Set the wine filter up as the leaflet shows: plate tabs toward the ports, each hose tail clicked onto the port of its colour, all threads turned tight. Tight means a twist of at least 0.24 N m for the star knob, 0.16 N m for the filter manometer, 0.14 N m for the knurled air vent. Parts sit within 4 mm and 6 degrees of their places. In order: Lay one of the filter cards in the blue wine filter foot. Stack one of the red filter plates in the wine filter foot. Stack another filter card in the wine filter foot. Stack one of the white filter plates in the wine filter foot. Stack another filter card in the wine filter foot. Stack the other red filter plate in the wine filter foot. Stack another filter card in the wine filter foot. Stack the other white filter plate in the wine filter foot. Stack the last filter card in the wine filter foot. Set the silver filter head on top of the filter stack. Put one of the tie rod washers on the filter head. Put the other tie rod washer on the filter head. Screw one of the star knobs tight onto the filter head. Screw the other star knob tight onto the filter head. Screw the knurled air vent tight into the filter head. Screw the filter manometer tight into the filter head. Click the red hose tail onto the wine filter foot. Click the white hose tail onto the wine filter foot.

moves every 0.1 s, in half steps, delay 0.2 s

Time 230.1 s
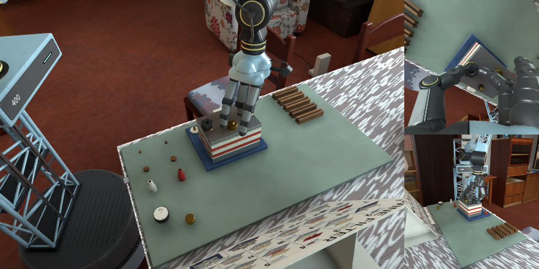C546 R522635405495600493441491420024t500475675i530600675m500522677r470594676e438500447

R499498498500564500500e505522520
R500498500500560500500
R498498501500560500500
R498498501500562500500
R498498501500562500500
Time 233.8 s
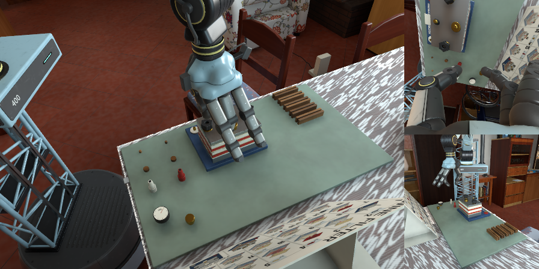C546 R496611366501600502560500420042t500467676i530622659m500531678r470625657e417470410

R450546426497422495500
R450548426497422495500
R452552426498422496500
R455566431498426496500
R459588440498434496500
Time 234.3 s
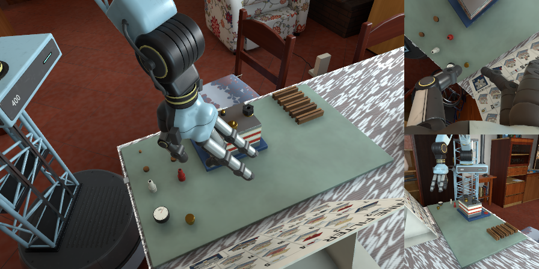C546 R484623348504600501597496477042t500467676i530622659m500531678r470625657e415469391

R469602455496452497500
R480602474496472497500
R491584491499488498500
R496562497499496498500
R499536498
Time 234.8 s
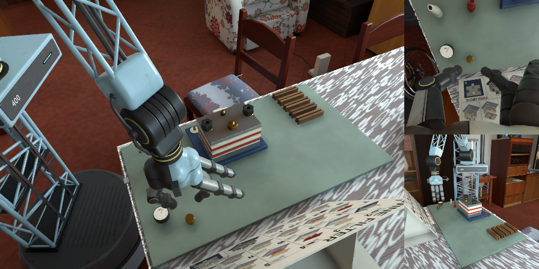C546 R477645336506600501598494521042t500467676i530622659m500531678r470625657e419479370

hold
R498502501
hold
hold
R504520498t500502500i500503498m500499500
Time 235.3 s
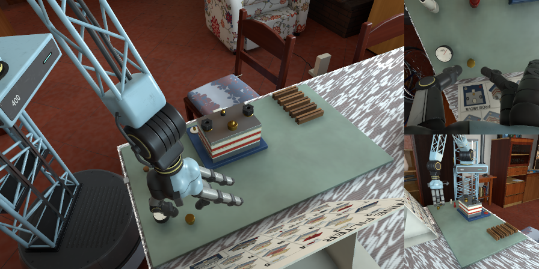C546 R476652336506600501597494521042t500467676i530622659m500531678r470625657e422484366

R504540496t500504500m500496500
R503550496t500507498i500501499m500489497r500499501
R501542497t500501500i500501499m500499500r500500499
R498530501t500501500m500499500
R500524500t500509498i500496503m500488497r500498501
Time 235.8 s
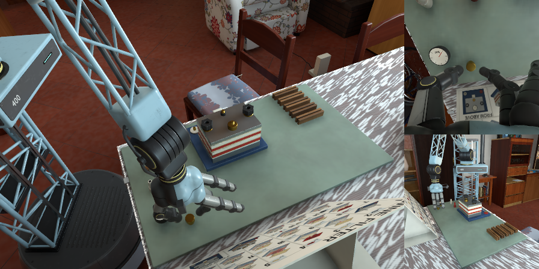C546 R477659335506600501598494521031t500471675i530624657m500525677r470624657e426488364

R500514500t500500501i500501500m500500501r500503497
R500504500t500505499i500499501m500493499r500503497
Rt500496501i500503498m500508502r500508493
Rm500505501r500505496
hold
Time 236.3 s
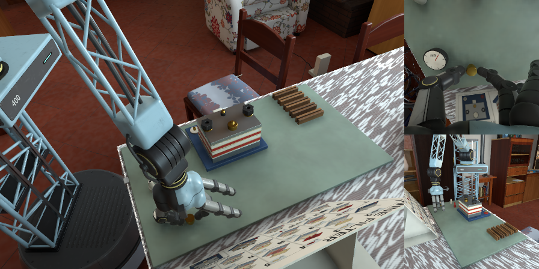C546 R477663335506600501598494521024t500474675i530623658m500522677r470619662e428492362

Rt500500501m500500501r500502498
Rt500504500m500496500
Rm500495500
Rt500505500m500495500
R500500500500498500500t500505500m500495500
Rt500501500m500498500
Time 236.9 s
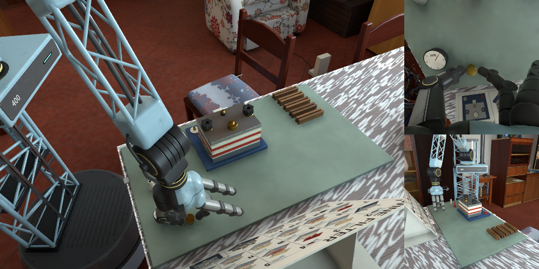C546 R477663335506600501598494521027t500474676i530625657m500524678r470625657e428492362

R500498500t500510497i500498502m500484494r500496503
R500486500t500519492i500494505m500470486r500493506
R500468500t500523490i500492507m500466483r500493506
R500438500498492501500t500521491i500492507m500470485r500492506
R500412500498476501500i500492506m500470486r500492506
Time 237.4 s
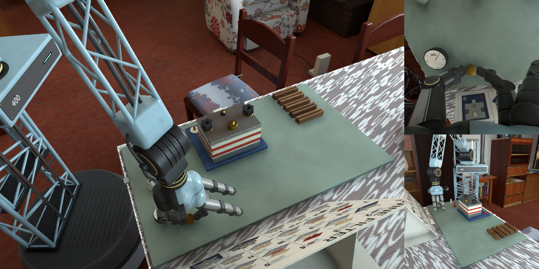C546 R477663335506600501597494522019t500477676i530623659m500519677r470621660e428491362

R501390502498456501500t500519492i500492506m500471486r500492506e444432526
R502380504498438501500i500492505m500471487r500492505
R511382522497424504500i500492505m500472487r500492505
R520394546497414504500r500492505
R532426578498412505500t500519493i500493504r500492505
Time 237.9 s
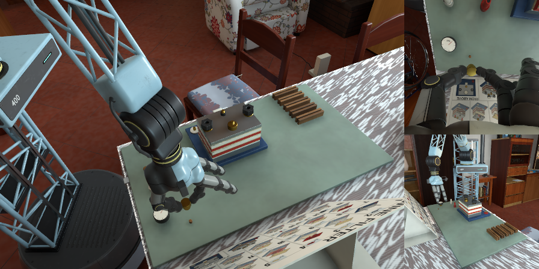C546 R477640336506600501588494548018t500478675i530611668m500519677r470610668e416477367

R539458601500416504500r500493504
R545484614500422504500
R549492616501426502500t500518493i500496502m500473488
R548494619501428502500
R545496618501430502500
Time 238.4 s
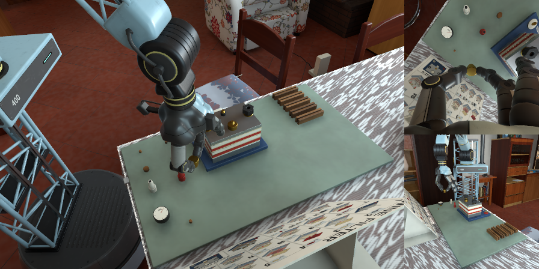C546 R485624355502600502534498594018t500478675i530601674m500519677r470599675e409470373

R545496618503430501500t500517493i500498501m500474489r500498500
R547494617503430501500i500498501
R546494616503430501500r500498501
R544496616503430501500m500475489r500498501
R541500605504436500500i500499500
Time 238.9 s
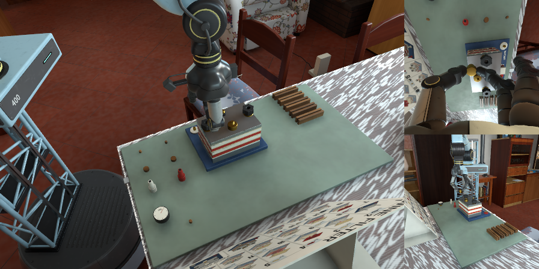C546 R496622385499600502472498596018t500478675i530598675m500519677r470596675e416473379

R535506588504442500500
R523518556504454500500
R511528530502466499500t500516494i500498501
R502524508502482499500
hold
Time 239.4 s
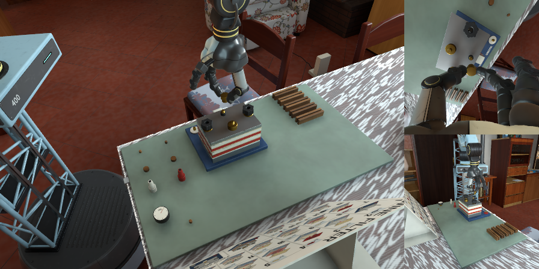C546 R506624409496600503426495567018t500478675i530596676m500519677r470595676e425480382

hold
hold
hold
R492504488
R486508480498500501500
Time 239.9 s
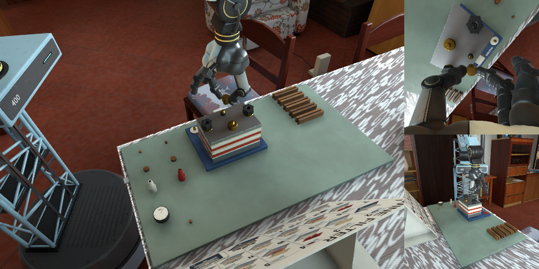C546 R506627410496600503421495561018t500478675i530595677m500519677r470595676e427482381

R485512478
R491514487498500501500
R495518494
R497518499498504501500
R498512501500520500500
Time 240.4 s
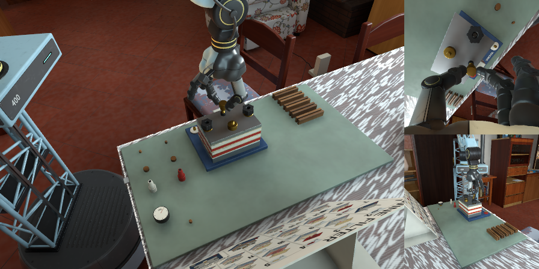C546 R504629406496600502421495561018t500478675i530595677m500519677r470595676e426482379

R500504500500540500500e500494522
R499500498500564500500
R500502500500582500500
R498500501500600500500
R497500499500608500500
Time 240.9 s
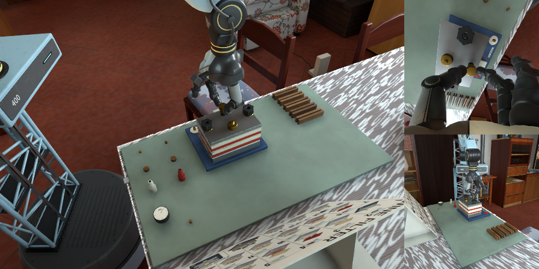C546 R503631406497600504446495584018t500478675i530595677m500519677r470595676e427482383

R498502501500612500500
R498500501500610500500
R498500501500610500500
R498500501500610500500
R498500501500608500500
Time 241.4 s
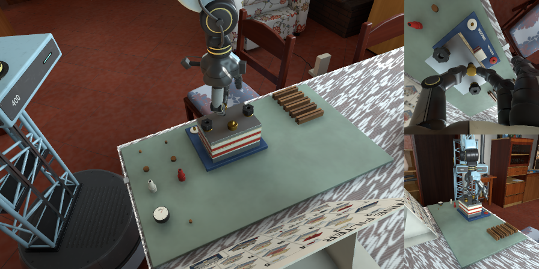C546 R503631406502600506536494593018t500478675i530595677m500519677r470595676e425478394

R498500501500606500500
R498500501500604500500
R499500503500604500500
R501500502500604500500e499504579
R501500502498604501500
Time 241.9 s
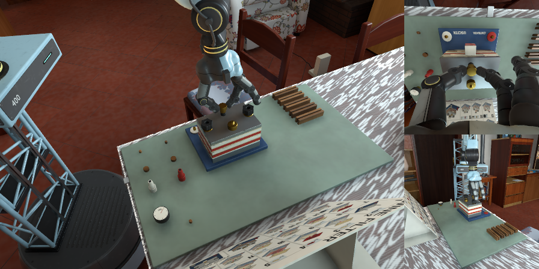C546 R503631406506600503597493525018t500478675i530595677m500519678r470595676e424476409

R501500502498604501500
R501500502499604498500
R501500502499604498500m500476490
R501500502500604500500
R501500502500604500500
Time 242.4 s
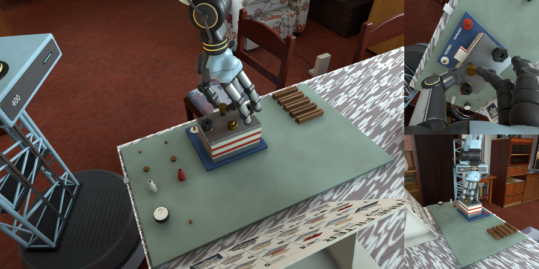C546 R503632406506600498578494437018t500478675i530595677m500519678r470595676e424478428

R500500500500604500500
R501500502498604501500
R500500500498604501500
R500500500498604501500t500515494m500477490
R500500500500604500500
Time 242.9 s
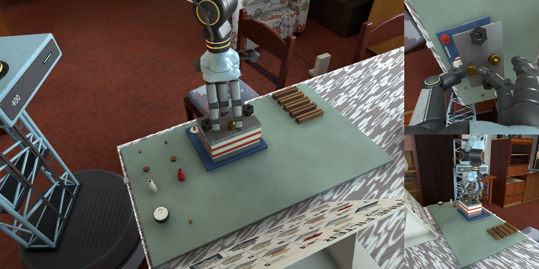C546 R503632406501600494497495400018t500478675i530595677m500520678r470595676e425484444

R500500500500604500500
R500500500499602498500e509540549
R500500500500600500500
R500500500500600500500
R499500498500602500500
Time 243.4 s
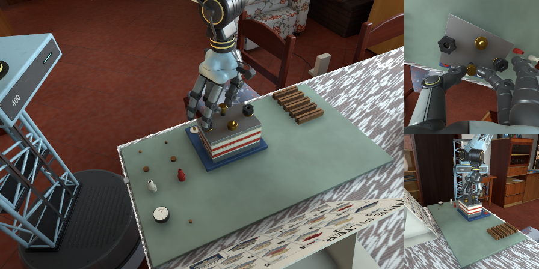C546 R503632406497600496419495442018t500478675i530595677m500520678r470595676e427493458

R499500498500600500500
R499500498500594500500e507536532
R500500500500580500500
R498500501500564500500
R498500501500540500500
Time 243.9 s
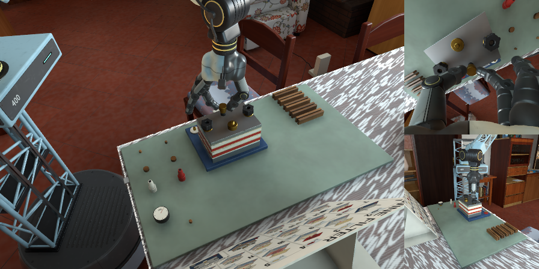C546 R503632406494600500403494523018t500478675i530595677m500519678r470595676e429502466

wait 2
Rt500514495m500479492
Rt500506498m500490497
Rt500499500m500500501
R500500500500496500500m500501500
R500500500503480501500
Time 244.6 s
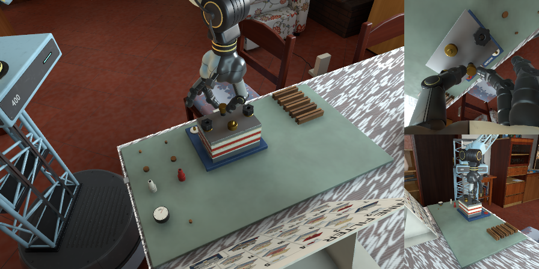C546 R503632406495600502411494546019t500477676i530595677m500520678r470595676e430505469

R500500500504460503500t500500499m500501499
R500498500504436503500t500499500m500502500
R498498501501418502500t500495500i500506497m500506500r500505497
R498498501500406500500t500494500i500517491r500516491e492474479
R500500500500400500500i500519489r500517491
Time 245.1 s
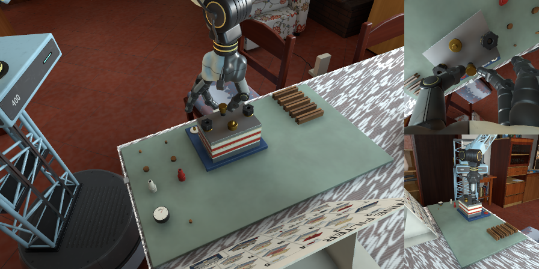C546 R503632406493600501401493514024t500475675i530595677m500522678r470595676e430503466

R500500500500398500500t500498500i500516490r500516490
R500498500500396500500i500513490r500514490
R498498501500396500500t500501500i500511491r500512490
R500500500500396500500i500508493r500509493
R500500500500396500500i500505496r500505496e489464461
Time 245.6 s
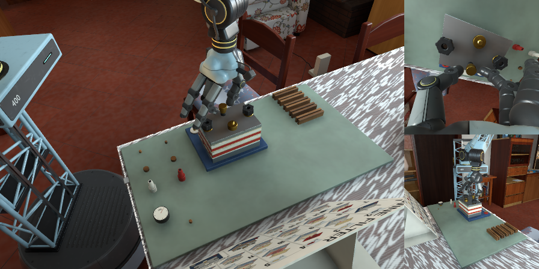C546 R503632406495600495427493432034t500470676i530618663m500527678r470617663e428495459

R499498498500398500500
R498498501500398500500i500501499r500501499
R499500498500396500500
R499500498500396500500
R499498498500396500500
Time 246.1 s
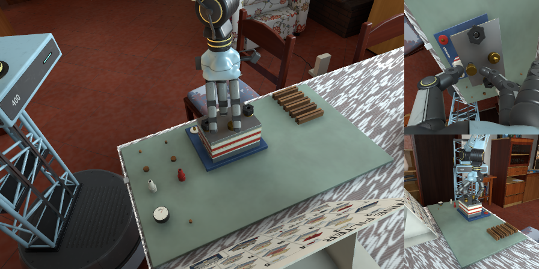C546 R503632406501600492510492401033t500471676i530624657m500527678r470624657e426486447

R500498500502398499500
R500498500502398499500
R499500498500396500500
R499500498500396500500
R499500498501396502500e500490428
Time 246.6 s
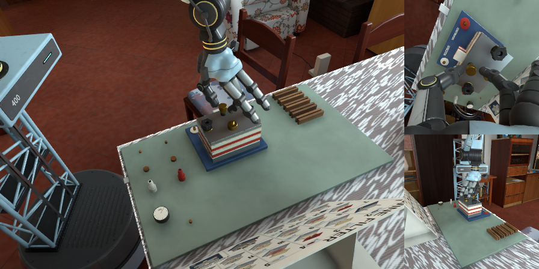C546 R504632406507600496585492448033t500471676i530624657m500527678r470625657e424478430

R501498497501398502500
R500500500501398502500
R500500500502396499500
R499500498502396499500
R499500498501396502500
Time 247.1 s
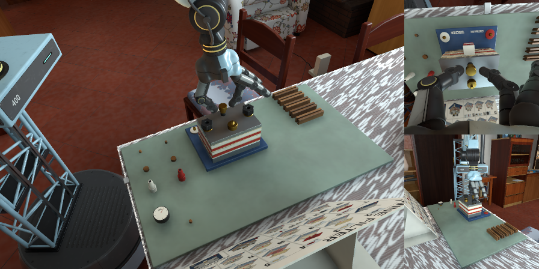C546 R503631406507600502593492536033t500471676i530625657m500527678r470625657e424475413

R500500500501396502500
R502502499501396502500
R501500497502394499500
R500500500500392500500
R500500500500392500500e508518449
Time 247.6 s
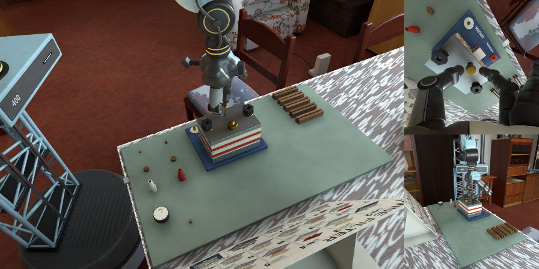C546 R503631406503600506526493596033t500471676i530625657m500527678r470625657e425477395

R500500500501392502500
R500500500501390502500
R500502500500392500500
R500500500500400500500
R498500501500416500500
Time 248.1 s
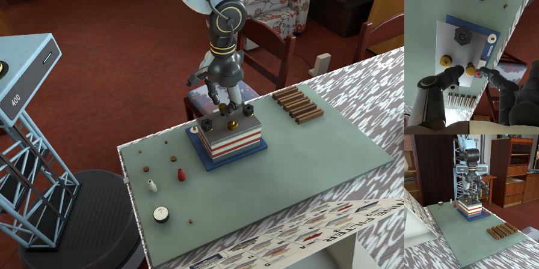C546 R503631406496600505435493576033t500471676i530625657m500527678r470625657e427482381

R502500499500434500500
R500500500500458500500
R500500500500480500500
hold
hold
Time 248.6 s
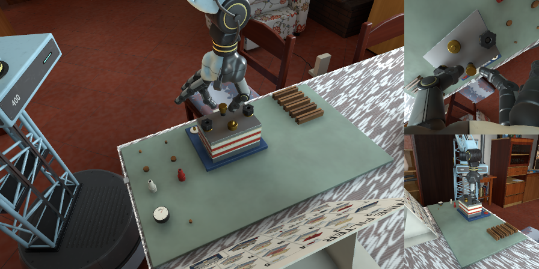C546 R503631406494600502404494526033t500471676i530625657m500527678r470625657e428486374

Rt500501500m500498500
R500500500500502500500t500504500m500495500
hold
R500500500500502500500t500504500m500495500
Rt500504500m500495500
R500500500500506500500t500504500
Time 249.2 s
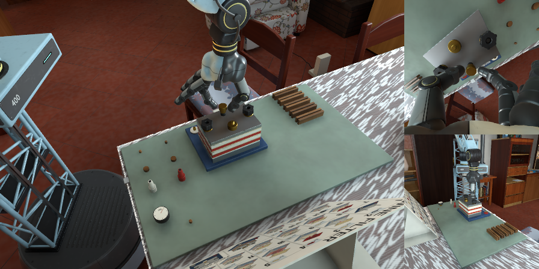C546 R503631406494600502404494526027t500473675i530625657m500524678r470625657e428486373

R500500500500520500500t500499500m500499500
R500500500500538500500t500510497i500497503m500484494r500497503
R498500501500562500500t500519492i500493506m500469485r500493506
R500500500500582500500t500524490i500493506m500464481r500493506
R500500500500598500500t500521491i500492506m500468483r500492506e494480543
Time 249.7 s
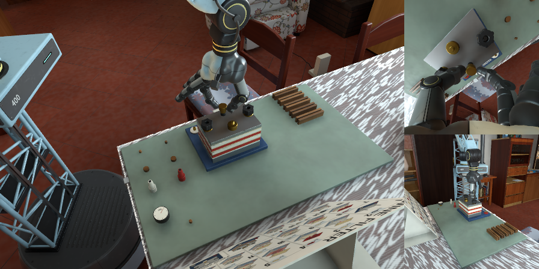C546 R503631406494600502408494539021t500476676i530624657m500520678r470624657e428485375

R500498500500606500500i500492506m500469485r500492506
R498498501500610500500t500520492i500492506m500470485r500492506
R498498501500610500500t500519492i500492505m500471486r500492505
R498498501500610500500t500519493i500492505r500492505
R498498501500608500500i500492505m500471487r500492505
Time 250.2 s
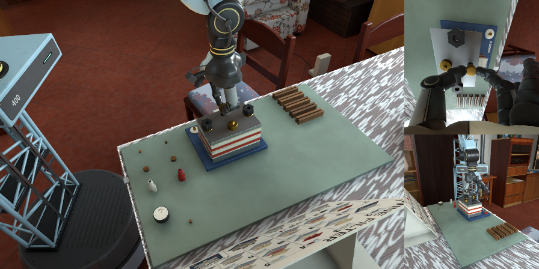C546 R503632406498600507468493595018t500477675i530613667m500518677r470613666e426480385

R500498500500608500500i500492505r500492505
R498498501500606500500i500492504m500472487r500492505
R498498501499604498500t500518493m500473487r500494503
R498498501499602498500t500517493m500473488
R500498500500604500500t500517494i500496501m500474489
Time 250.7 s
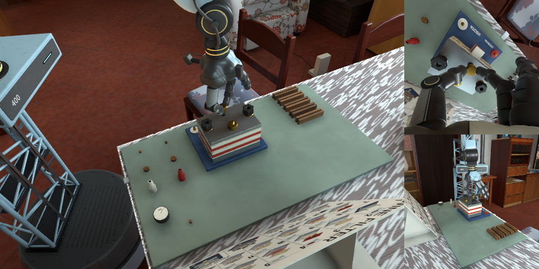C546 R503632406505600506560492580018t500477675i530601674m500518678r470601674e425476399

R500498500500604500500r500498501e499500579
R501498502500604500500t500516494m500475489r500497501
R499500503499604498500
R500500500500604500500t500515494m500477489
R500498500500602500500t500514495m500478491
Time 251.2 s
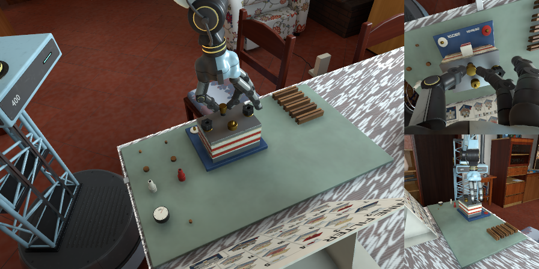C546 R503632406508600500600492501018t500477675i530594676m500518678r470596676e424476417

R501500502498602501500
R500500500498604501500
R501498502498604501500
R500500500499604498500m500479491
R500500500499604498500t500513495
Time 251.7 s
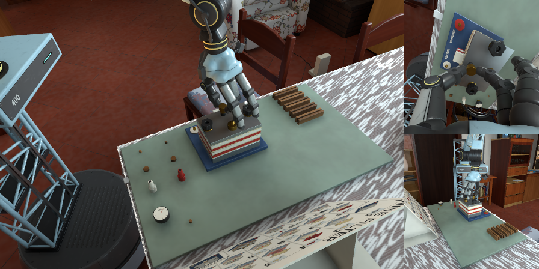C546 R503632406505600494561493421018t500477675i530594676m500519678r470594676e425480435

R500500500500604500500e507538568
R500500500500604500500
R501498502498604501500
R500500500500604500500
R500500500500604500500
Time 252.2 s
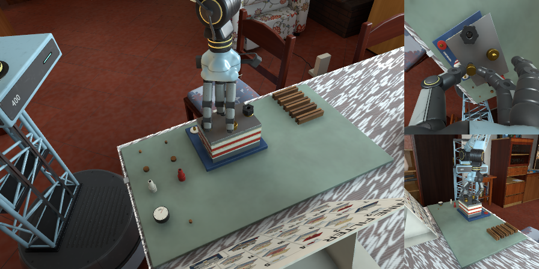C546 R503632406499600493474493404018t500477675i530594676m500519678r470594676e426488451

R500498500500604500500
R501500502500602500500
R500500500500602500500
R500498500500600500500e508534530
R500500500500596500500
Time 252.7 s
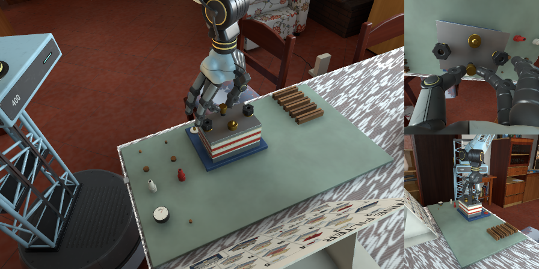C546 R503632406494600497408493462018t500477675i530594676m500519678r470594676e429498461

R500500500500584500500
R498498501500566500500
R498498501500544500500
R498500501500520500500
hold
